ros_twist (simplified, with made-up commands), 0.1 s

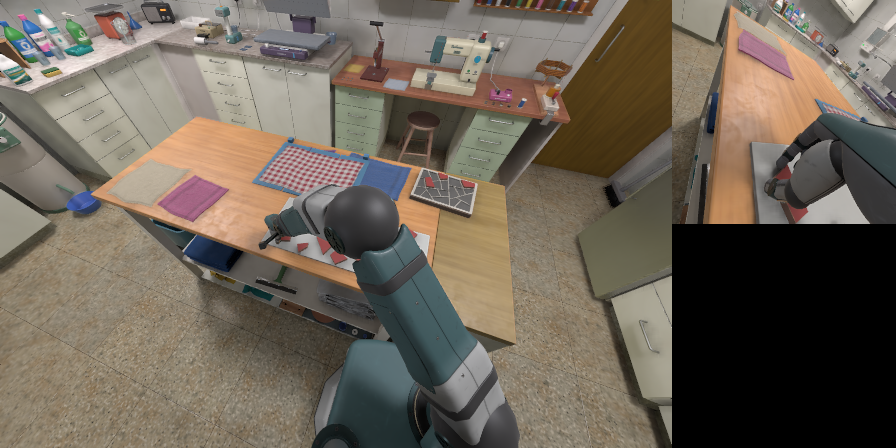R 385 557 24, -5 9 -99, 63 78 4, 8, tips 15 30 124, 16 63 125, 6 44 74. Base. Head 19 53. Camera 10 198 733, 57 20 -80, 33 -94 0

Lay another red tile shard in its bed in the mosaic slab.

twist: {linear: {x: 0.049, y: -0.013, z: 0.001}, angular: {x: 0.69, y: 0.60, z: -1.12}}
gripper: {position: 0.004}
thumb: {thumb_x: 0.000, thumb_y: 0.010, thumb_z: -0.010}
index: {index_x: 0.000, index_y: -0.010, index_z: -0.010}
middle: {middle_x: 0.000, middle_y: 0.001, middle_z: -0.030}
cmd_vel: {linear: {x: 0.000, y: 0.000}, angular: {z: 0.00}}
head: {pan: 0.00, tilt: 0.00}
